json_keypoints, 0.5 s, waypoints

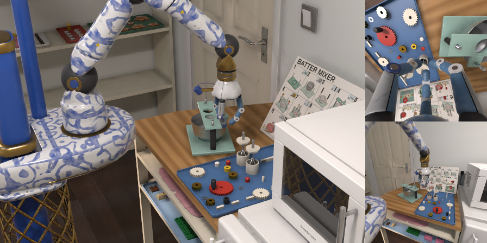R 469 -192 956, -2 -1 -100, 75 66 -2, 16, tips 0 -18 146, 13 8 145, -13 8 145. Base. Camera -266 -1564 1753, 35 82 -45, 91 -41 -4
{"arm": {"points": [471.5, -191.1, 1076.3, 455.8, -204.0, 956.6, 483.1, -179.9, 956.0], "thumb": [0.0, -18.1, 145.6], "index": [13.2, 7.5, 145.1], "middle": [-13.4, 7.5, 144.9]}, "base": [0.0, 0.0, 0.000]}

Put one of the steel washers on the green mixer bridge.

{"arm": {"points": [437.6, -336.1, 998.7, 419.3, -350.7, 878.9, 453.9, -323.1, 878.4], "thumb": [0.0, -20.3, 146.4], "index": [17.8, 9.7, 146.3], "middle": [-17.3, 9.9, 146.1]}, "base": [0.1, 0.2, 0.000]}
